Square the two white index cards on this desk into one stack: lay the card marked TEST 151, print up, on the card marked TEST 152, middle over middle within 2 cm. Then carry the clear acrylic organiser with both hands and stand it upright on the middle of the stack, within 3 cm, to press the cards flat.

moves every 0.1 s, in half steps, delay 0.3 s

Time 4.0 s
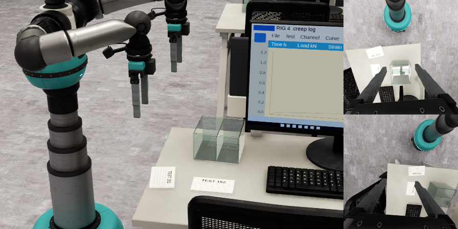C525 R473660607501600500520500598080e409613590 L498658687500600500520500598080e485609752

hold
R504510504502502498500 L500500502498496502500
R510524512506506496494 L502500502494490504500
R518544524514514490500 L502502504488480510500
R528564536524524484490 L504502506482470514500
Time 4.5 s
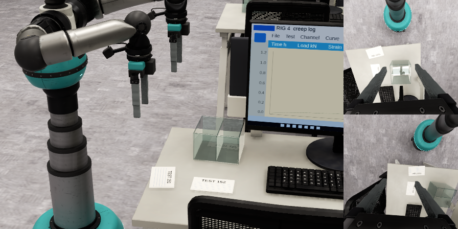C525 R473660607501600500521500598080e409613590 L498658687500600500520500598080e485609752

R534574542530530480500 L504502506478464516500
R534572544534532476489 L504502506478462518500
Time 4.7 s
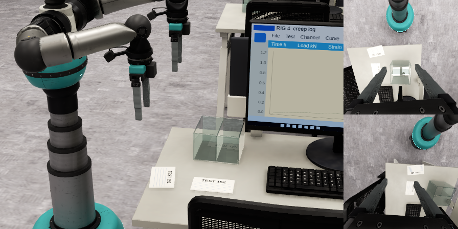C525 R475664609503600503524496597074e409613589 L498658687498600497515504599080e485610753

R532566544534532476500 L504500504478462518500
R530564544534532476488 L504502502478462518500
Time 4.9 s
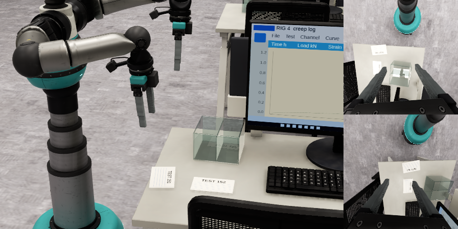C525 R478671613510599512533485593065e407616589 L499658688493599488502512599080e485612757

R528562546534534476500 L504502502478462516500
R526560546534534476491 L504500504478462516500
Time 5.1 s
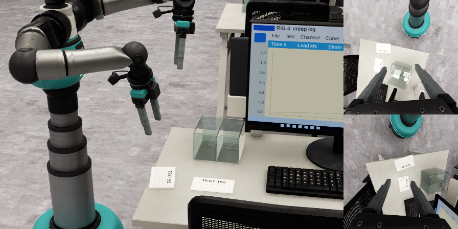C525 R482679617521595523541471586054e405620588 L499658688489597479486519597080e484614762

R522560548534534474500 L504500502476462516500
R520564550534534474500 L506500502476462518500
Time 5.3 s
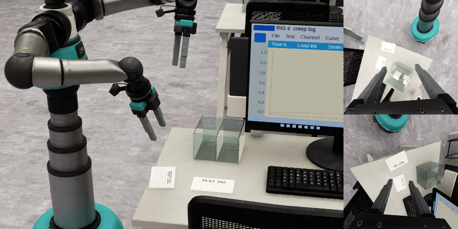C525 R485686622532590531548457576044e402623588 L500659688486594469471526592080e484617767

R514556540528526480500 L506500502482470516500
R508544526520518486500 L504500502488480510500
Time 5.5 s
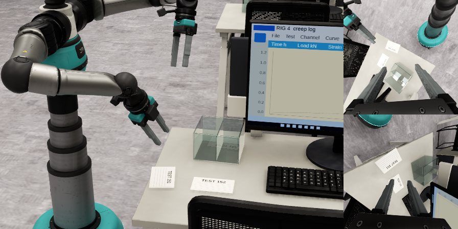C525 R488693627544582537553443563036e399626587 L500659689486590459456532584080e482619772

R504536516514514490500 L502500500490484506500
R504534514510512492500 L502500500490486506500
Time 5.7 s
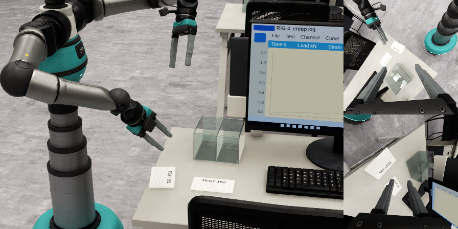C525 R490700633555573540554432549036e398628587 L501659689486585450443535574080e481622777

R506536512510510492500 L504500502492486506500
R504542514510508494500 L504502502490482508500
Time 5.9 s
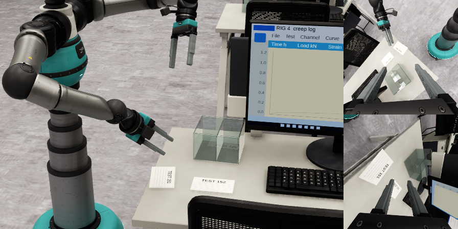C525 R490704635561568542553426542036e399630588 L501659689487583445437536569080e479624780

R504554512 L506502502484472512500
R504558508e504532504 L508500502478464516500e474512540
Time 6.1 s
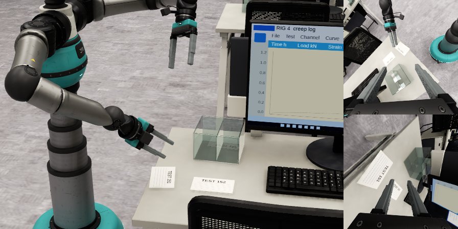C525 R491708637564564541553423537036e401632588 L501659689489580442433537564080e478625782

R502544504e508534508 L508500504476462518500
R502522502 L508500504478464518500
